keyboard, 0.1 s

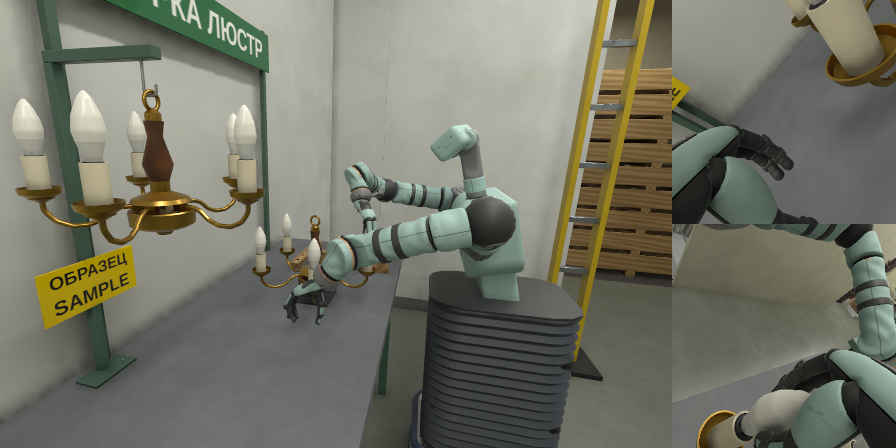R 103 282 978, 0 100 1, 18 1 -98, 29, tips 12 19 104, 20 61 105, 5 60 105. L -62 413 730, 0 100 0, 97 0 -26, 45, tips 12 -10 104, 20 -68 105, 6 -68 105. Base. Camera 498, 0 24 97, 100 -2 0

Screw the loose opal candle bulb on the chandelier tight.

R> e11 x16
